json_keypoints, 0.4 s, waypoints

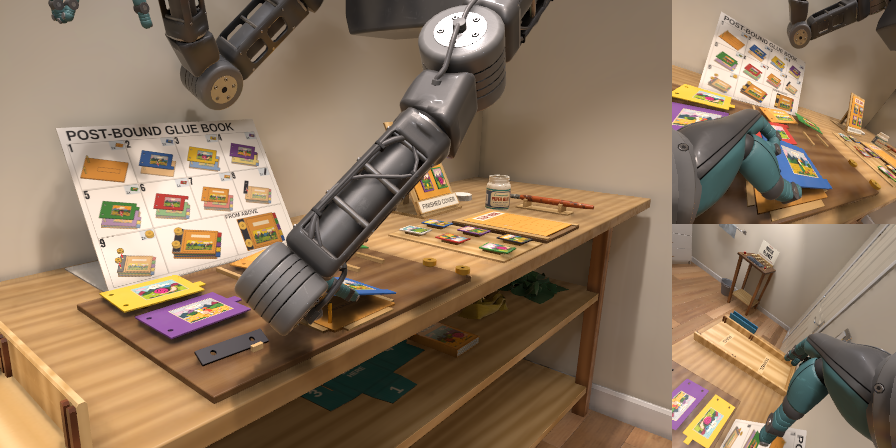R 506 -215 433, 0 0 -100, 100 0 0, 96, tips 15 -12 123, 21 106 124, 4 106 125, -13 107 122. L 363 97 63, -87 -1 -49, 4 99 -10, 55, tips 15 -8 124, 21 -42 64, 4 -115 125, -10 -41 66. Base. Camera 883 596 333, -71 -67 -24, -69 73 0
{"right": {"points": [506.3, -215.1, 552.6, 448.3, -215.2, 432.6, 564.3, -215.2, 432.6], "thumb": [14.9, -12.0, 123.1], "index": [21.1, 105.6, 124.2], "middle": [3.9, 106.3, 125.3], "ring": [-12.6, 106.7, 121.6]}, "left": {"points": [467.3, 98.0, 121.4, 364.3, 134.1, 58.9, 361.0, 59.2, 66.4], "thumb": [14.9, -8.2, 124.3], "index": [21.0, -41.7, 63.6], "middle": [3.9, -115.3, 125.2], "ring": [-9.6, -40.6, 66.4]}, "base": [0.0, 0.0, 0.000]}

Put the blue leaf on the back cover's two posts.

{"right": {"points": [506.2, -214.4, 552.0, 448.2, -214.5, 432.0, 564.2, -214.4, 432.0]}, "left": {"points": [466.5, 99.6, 121.7, 363.5, 128.8, 59.7, 360.7, 69.0, 65.5], "thumb": [14.8, -12.4, 124.2], "index": [20.5, -41.3, 64.1], "middle": [4.2, -110.5, 126.5], "ring": [-9.8, -40.1, 66.5]}, "base": [-0.1, -0.1, 0.000]}
